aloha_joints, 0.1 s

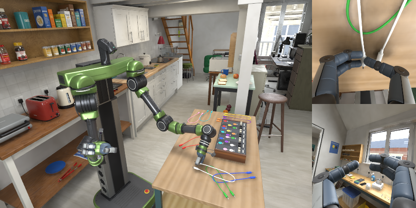R joints 38 2 142 55 -51 29, 502 -470 450, 69 -52 51, -68 -70 22, 21, tips 0 -19 129, 12 18 131, -12 18 131. L joints 1 35 68 45 -103 107, 640 142 13, -13 -5 -99, 8 -100 4, 2, tips 0 8 125, 12 -10 130, -12 -11 130. Torso joints 528. Base. Camera 1047 -788 877, -57 72 -39, 79 61 -5
[0.018, 0.611, 1.181, 0.779, -1.794, 1.865, 0.01, 0.000, 0.008, 0.125, 0.012, -0.010, 0.130, -0.012, -0.011, 0.130, 0.662, 0.036, 2.474, 0.959, -0.893, 0.509, 0.16, 0.000, -0.019, 0.129, 0.012, 0.018, 0.131, -0.012, 0.018, 0.131, 0.528, 0.000, 0.000, 0.000]

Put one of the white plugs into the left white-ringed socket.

[0.018, 0.623, 1.220, 0.789, -1.830, 1.902, 0.00, 0.000, -0.010, 0.111, 0.012, 0.007, 0.119, -0.012, 0.007, 0.119, 0.662, 0.035, 2.473, 0.959, -0.892, 0.508, 0.17, 0.000, -0.020, 0.129, 0.012, 0.018, 0.131, -0.012, 0.018, 0.131, 0.529, 0.000, 0.000, 0.000]
